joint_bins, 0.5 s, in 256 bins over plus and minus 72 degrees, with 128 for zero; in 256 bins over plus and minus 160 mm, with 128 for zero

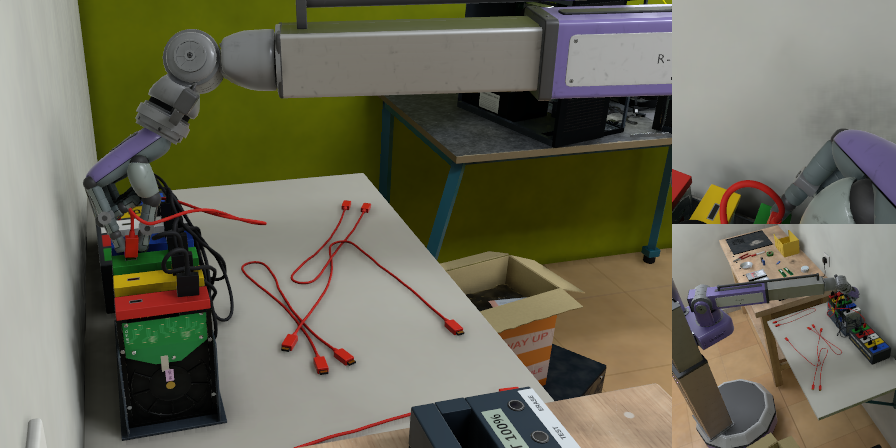R joints 33 88 286 26 -60 -9, 814 -374 185, 7 37 -92, 91 -40 -9, 0, tips 11 32 123, 17 55 121, 7 33 70, -8 29 64, -17 31 56. Torso joints 705. Base. Camera 1085 437 604, -52 -74 -43, -82 57 2

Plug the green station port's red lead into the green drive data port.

128 128 128 128 128 129 0 128 128 128 127 132 130 128 128 128 128 128 128 128 128 128 128 128 128 128
